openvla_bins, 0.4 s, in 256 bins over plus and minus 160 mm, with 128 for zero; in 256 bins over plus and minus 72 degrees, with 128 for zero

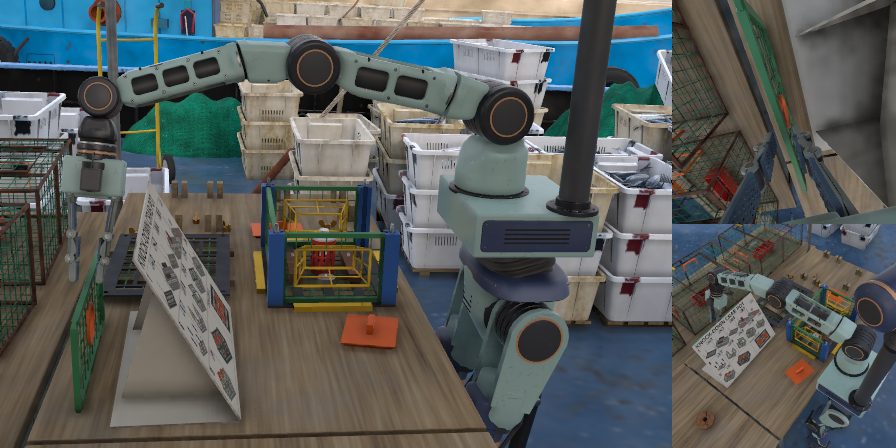R -408 74 1384, -8 100 2, 98 8 16, 28. Base. Camera 681, 4 -95 -31

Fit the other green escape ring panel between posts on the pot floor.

127 143 133 128 128 128 0 128 128 128
